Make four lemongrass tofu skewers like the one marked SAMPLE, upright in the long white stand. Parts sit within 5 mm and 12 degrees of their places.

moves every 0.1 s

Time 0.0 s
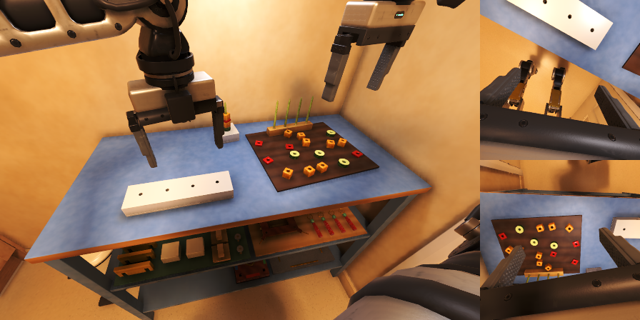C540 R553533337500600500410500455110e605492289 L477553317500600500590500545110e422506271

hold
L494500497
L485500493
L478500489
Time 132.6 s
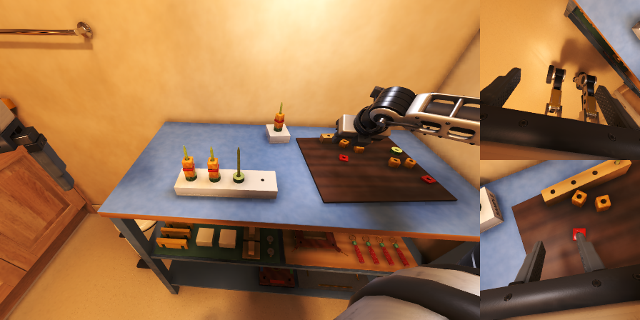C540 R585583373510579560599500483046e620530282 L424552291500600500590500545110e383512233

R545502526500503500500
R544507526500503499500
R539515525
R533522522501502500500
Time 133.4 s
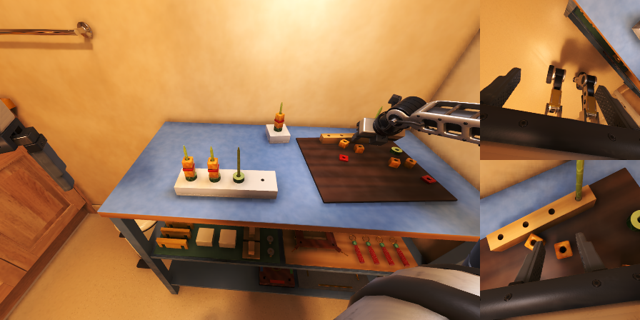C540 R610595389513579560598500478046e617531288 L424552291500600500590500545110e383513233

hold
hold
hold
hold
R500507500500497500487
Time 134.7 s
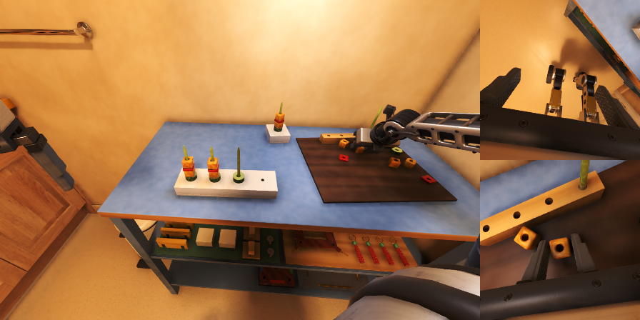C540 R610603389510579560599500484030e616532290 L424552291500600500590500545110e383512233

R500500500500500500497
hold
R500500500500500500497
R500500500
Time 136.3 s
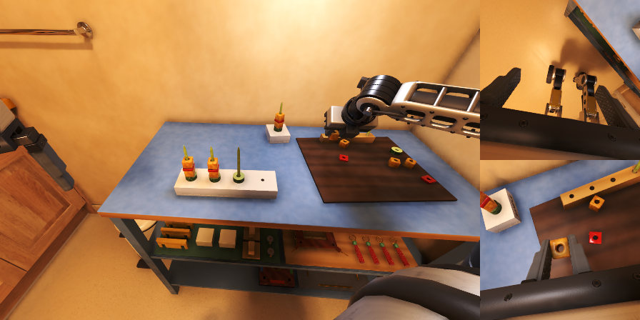C540 R571578374508579561599500488025e617530289 L424552291500600500590500545110e383512233

R452486482500498500500
R452488482500498500500
R452489482499498500500e482500528 Le500500500
R452489482499498500500
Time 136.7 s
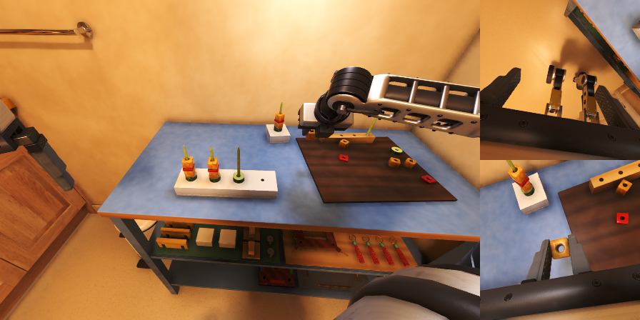C540 R549572366506579561600500491025e611532300 L424552291500600500590500545110e383513233

R452489482500498500500
R451492481500498501500
R451491482500498501500
R451491482e460495532 Le500500500
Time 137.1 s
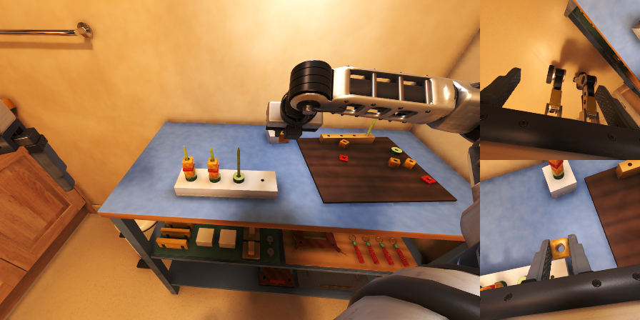C540 R528568358504579561600500494025e597532314 L424553291500600500590500545110e383513233

R452492482500499500500
R453494482
R456496483499499500500
R465498487
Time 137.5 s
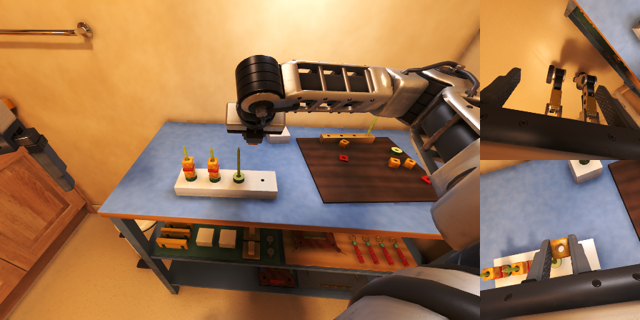C540 R507565349503579561600500495025e576530326 L424553291500600500590500545110e383513233

R475499491e473491508
R487500495
hold
hold
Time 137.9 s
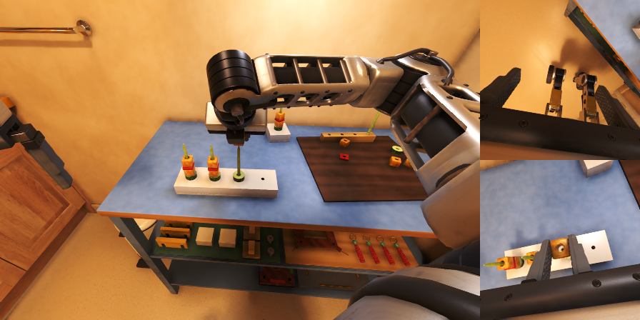C540 R500564347503579561600500495025e569526328 L424551290500600500590500545110e383512233

hold
R500508500
R500518501
R500530501
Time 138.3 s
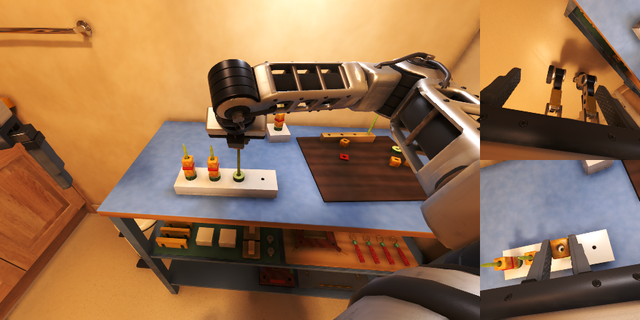C540 R500567347503579561600500495025e569528328 L424551291500600500590500545110e383512233

R500539500
R500543500
R499542500
R499532499
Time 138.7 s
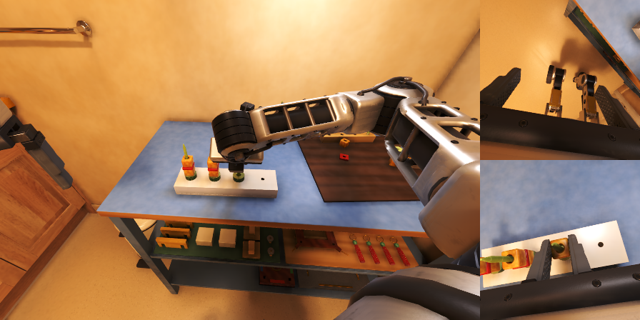C540 R500586347503579561600500495025e569537328 L424551291500600500590500545110e383512233

R500521499
R500511500e499501500
hold
hold
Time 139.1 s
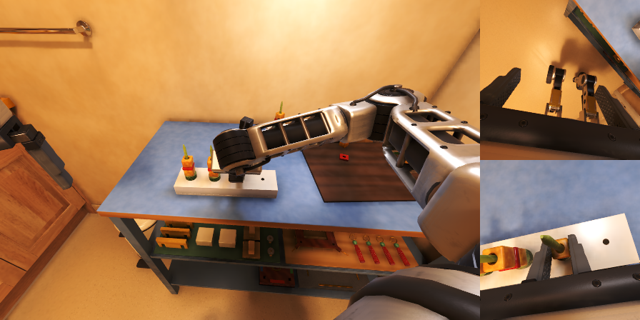C540 R500592347503579561600500495025e569539328 L424552291500600500590500545110e383512233

hold
R500500500500500500516
hold
hold
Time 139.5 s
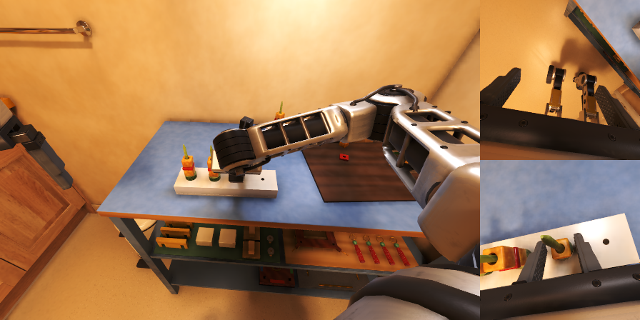C540 R500592347503579561600500495041e569539328 L424552291500600500590500545110e383512233

hold
R500498499
R500491492
R500482485
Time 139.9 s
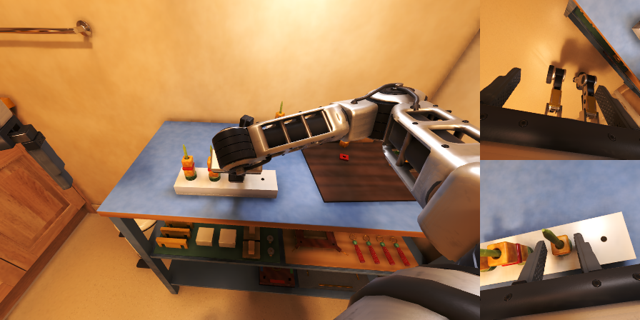C540 R500589345503579561600500495041e568538328 L424552291500600500590500545110e383512233

R503472479499501500500
R510465477e503478501
R524468484498503500500e519474495
R538474494497504500500e536481487
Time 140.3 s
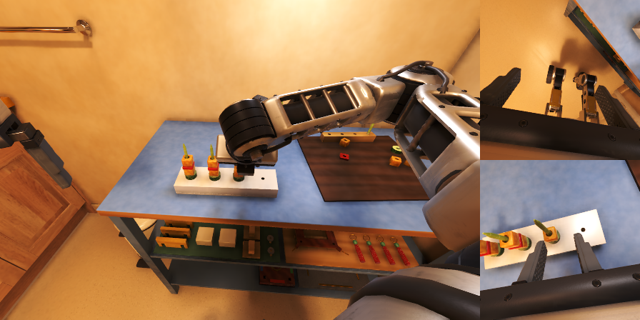C540 R508574337504580559600500492041e572530328 L424551291500600500590500545110e383512233

R546483505497505500500e548489480
R549491512497506500500
R549496517497506500500
R548500520498506500500
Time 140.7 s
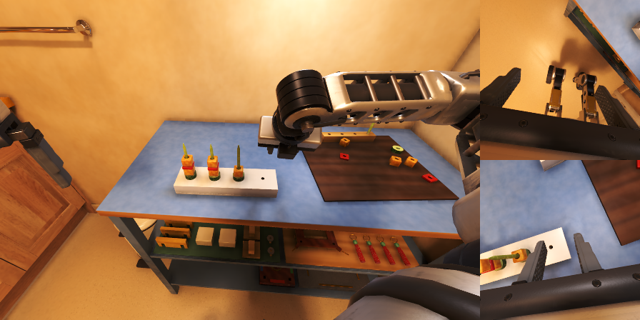C540 R529570343509583555599500484041e594528317 L424551291500600500590500545110e383512233

R547504521499507500500
R547506522500507500500
R546507523501506500500
R545508524501507499500
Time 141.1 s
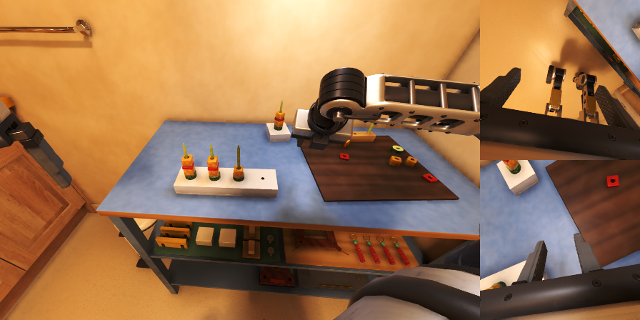C540 R550573353514583554597500474041e609530302 L424551291500600500590500545110e383512233

R545510524501507499500
R544511524501506499500
R544513524502506499500
R543514525503506499500
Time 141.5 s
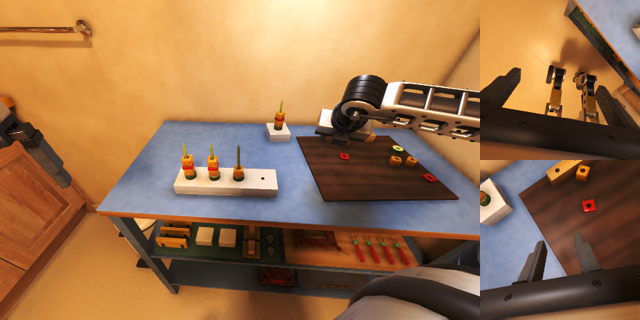C540 R570579364521582554594500465041e616531292 L424551291500600500590500545110e383512233

R542516525503505499500
R541518524503505499500
R538521523503504499500
R534522521502502499500
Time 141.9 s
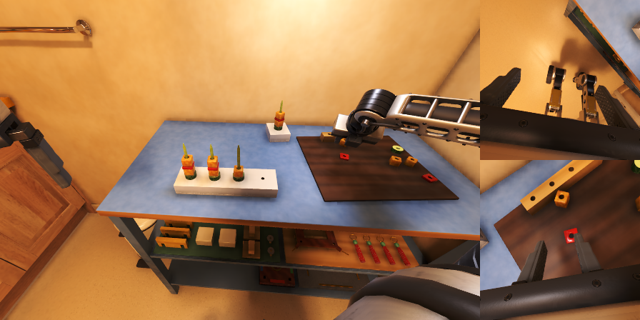C540 R587587375525579555591500459041e617531288 L424551291500600500590500545110e383512233

R523521515
R512518509
R505511503
hold
